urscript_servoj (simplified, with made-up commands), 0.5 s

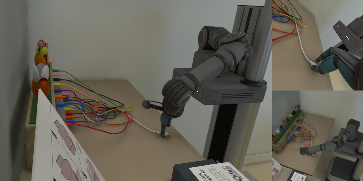R joints -77 86 -62 65 47 95 147, 377 259 17, 7 -6 -100, -57 -82 1, 0, tips 13 31 104, 15 49 105, 6 38 53. Torso joints 589. Base. Camera 740 908 413, -34 -88 -33, -94 33 10
servoj([-1.3518, 1.4940, -1.0831, 1.1380, 0.8273, 1.6562, 2.5714])
rq_move(254)
set_thumb([0.013, 0.031, 0.104])
set_index([0.015, 0.049, 0.105])
set_middle([0.006, 0.038, 0.053])
set_torso([0.589])
set_base([0.000, 0.000, 0.0000])

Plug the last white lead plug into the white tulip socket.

servoj([-1.2956, 1.5244, -1.0636, 0.9741, 0.8367, 1.7125, 2.6530])
rq_move(255)
set_thumb([0.015, 0.044, 0.100])
set_index([0.016, 0.035, 0.099])
set_middle([0.006, 0.037, 0.053])
set_base([0.000, 0.000, -0.0001])
